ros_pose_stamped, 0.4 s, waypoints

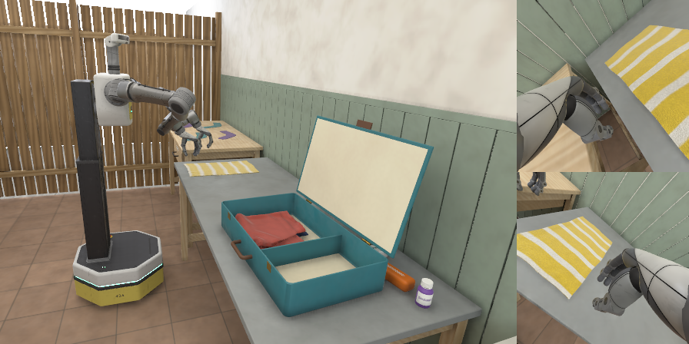R 454 -162 160, 0 0 -100, 99 13 0, 34, tips 14 26 134, 25 76 136, 7 76 136, -11 76 131. L 611 229 110, -9 1 -100, -100 5 9, 34, tips 15 -26 134, 25 -76 135, 7 -76 136, -11 -76 132. Base. Camera 185 -2140 685, 32 90 -30, 95 -32 5
right_pose: {position: {x: 0.4537, y: -0.1617, z: 0.1600}, orientation: {x: -0.659, y: -0.752, z: 0.000, w: 0.001}}
right_gripper: {position: 0.0342}
right_thumb: {thumb_x: 0.0145, thumb_y: 0.0256, thumb_z: 0.1341}
right_index: {index_x: 0.0249, index_y: 0.0758, index_z: 0.1357}
right_middle: {middle_x: 0.0066, middle_y: 0.0762, middle_z: 0.1355}
right_ring: {ring_x: -0.0114, ring_y: 0.0764, ring_z: 0.1311}
left_pose: {position: {x: 0.6105, y: 0.2292, z: 0.1098}, orientation: {x: 0.689, y: -0.723, z: -0.032, w: 0.029}}
left_gripper: {position: 0.0339}
left_thumb: {thumb_x: 0.0145, thumb_y: -0.0259, thumb_z: 0.1341}
left_index: {index_x: 0.0249, index_y: -0.0761, index_z: 0.1355}
left_middle: {middle_x: 0.0065, middle_y: -0.0761, middle_z: 0.1356}
left_ring: {ring_x: -0.0112, ring_y: -0.0764, ring_z: 0.1317}
base: {forward: 0.0000, left: 0.0000, turn_left: 0.000}

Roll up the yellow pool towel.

right_pose: {position: {x: 0.4535, y: -0.1614, z: 0.1532}, orientation: {x: -0.659, y: -0.752, z: 0.000, w: 0.001}}
right_thumb: {thumb_x: 0.0145, thumb_y: 0.0250, thumb_z: 0.1341}
right_index: {index_x: 0.0249, index_y: 0.0759, index_z: 0.1357}
right_ring: {ring_x: -0.0115, ring_y: 0.0768, ring_z: 0.1310}
left_pose: {position: {x: 0.6109, y: 0.2287, z: 0.1027}, orientation: {x: 0.689, y: -0.723, z: -0.032, w: 0.029}}
left_gripper: {position: 0.0340}
left_thumb: {thumb_x: 0.0143, thumb_y: -0.0266, thumb_z: 0.1341}
left_index: {index_x: 0.0249, index_y: -0.0759, index_z: 0.1354}
left_middle: {middle_x: 0.0066, middle_y: -0.0759, middle_z: 0.1356}
